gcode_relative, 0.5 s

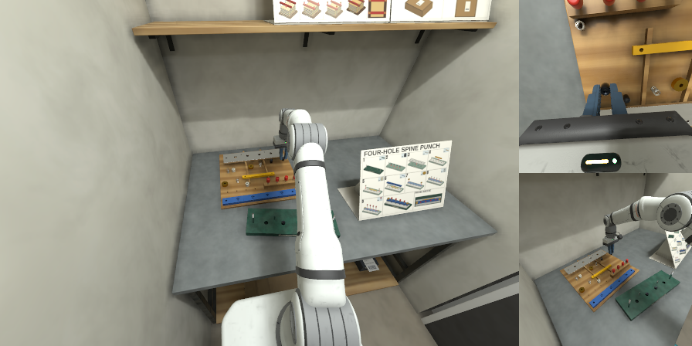R 761 -124 94, 0 1 -100, 0 100 1, 15. Base. Camera 7 135 692, 73 -13 -67, -17 -98 0

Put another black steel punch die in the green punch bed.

G91 G1 X-110.7 Y53.2 Z9.3 A0.0 B0.0 C0.0 S5.2
